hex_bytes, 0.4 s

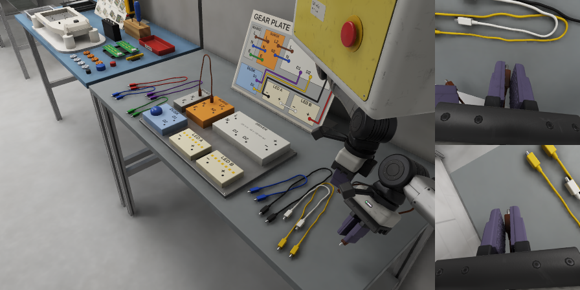R 284 628 472, -52 82 -22, -39 0 92, 11. L 299 600 611, -20 98 0, 69 14 71, 11. Base. Camera 714, -1 62 79, 100 1 0

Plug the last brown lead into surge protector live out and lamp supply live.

893A0B70F8E13005C9FFFA487E17C2680339631FFF800800800
